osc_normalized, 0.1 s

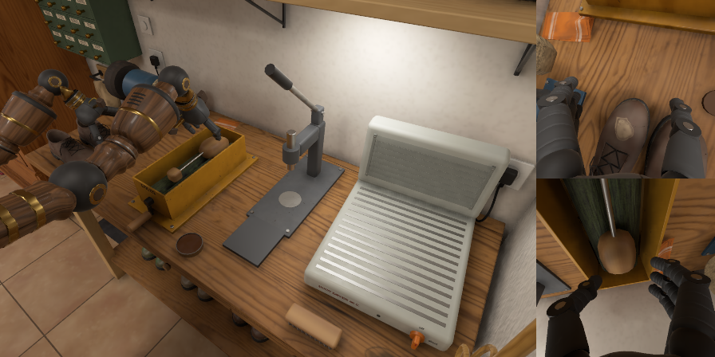R 818 -35 973, 42 12 -90, 0 99 13, 70, tips 0 -44 145, 23 43 147, 0 44 147, -23 42 147. L 685 253 926, 36 -42 -84, -93 -26 -27, 126, tips 0 76 145, 23 -74 147, 0 -74 147, -23 -74 147. Camera 236 -714 1550, 59 45 -67, 59 -81 -3

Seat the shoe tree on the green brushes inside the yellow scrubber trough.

[0.008, -0.005, -0.056, 0.000, 0.000, 0.000, -0.13, 0.000, 0.000, 0.000, 0.000, 0.000, 0.000, 0.000, 0.000, 0.000, 0.000, 0.000, 0.000, 0.000, 0.000, 0.000, 0.000, 0.000, 0.000, -1.00, 0.000, 0.000, 0.000, 0.000, 0.000, 0.000, 0.000, 0.000, 0.000, 0.000, 0.000, 0.000]
